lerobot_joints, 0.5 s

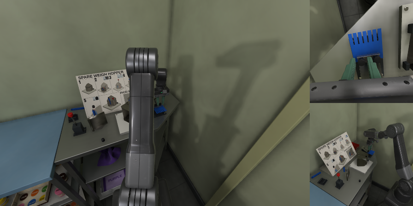R joints 15 43 67 0 70 -21, 606 -209 79, 0 0 -100, -11 99 0, 27. Torso joints 423. Base. Camera -82 -19 601, 79 -17 -59, -21 -98 0
{"j1.pos": 14.5, "j2.pos": 43.1, "j3.pos": 66.5, "j4.pos": 0.0, "j5.pos": 70.4, "j6.pos": -20.9, "grip.pos": 25, "t1.pos": 423.5, "forward.pos": 0.0, "left.pos": 0.0, "turn_left.pos": 0.0}

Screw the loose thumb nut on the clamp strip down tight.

{"j1.pos": 14.6, "j2.pos": 43.1, "j3.pos": 66.6, "j4.pos": 0.3, "j5.pos": 70.3, "j6.pos": -89.5, "grip.pos": 25, "t1.pos": 423.5, "forward.pos": 0.0, "left.pos": 0.0, "turn_left.pos": 0.0}
